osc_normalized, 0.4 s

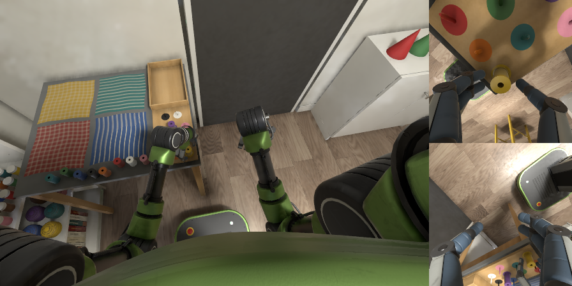R 418 -202 134, 0 0 -100, -87 50 0, 60, tips 0 -39 145, 12 38 146, -12 38 146. L 445 37 50, 0 0 -100, 72 -70 0, 52, tips 0 36 146, 12 -34 146, -12 -34 146. Base. Camera 93 -12 808, 43 -8 -90, -18 -98 0

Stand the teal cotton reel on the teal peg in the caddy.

[0.000, 0.000, 0.000, 0.000, 0.000, 0.000, 0.04, 0.000, 0.000, 0.000, 0.000, 0.000, 0.000, 0.000, 0.000, 0.000, -0.003, 0.157, 0.291, -0.001, -0.001, 0.028, 0.17, 0.000, 0.000, 0.000, 0.000, 0.000, 0.000, 0.000, 0.000, 0.000, 0.000, 0.000, 0.000]
